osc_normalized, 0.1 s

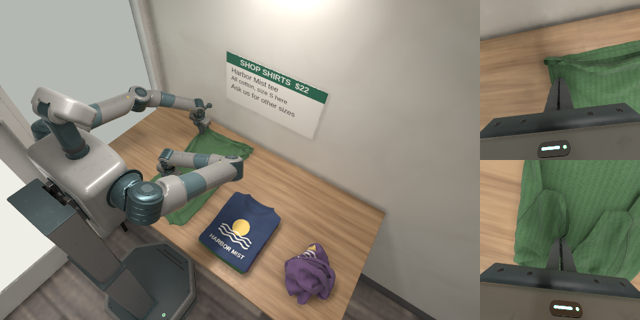R 382 52 19, -1 10 -99, 9 -99 -10, 4. L 794 176 20, 15 10 -98, 1 -99 -10, 2. Base. Camera -134 -706 1319, 53 33 -78, 57 -82 4

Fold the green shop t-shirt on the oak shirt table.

[0.000, 0.000, 0.000, 0.000, 0.000, 0.000, 0.92, 0.000, 0.000, 0.000, 0.000, 0.000, 0.000, 1.00, 0.000, 0.000, 0.000]
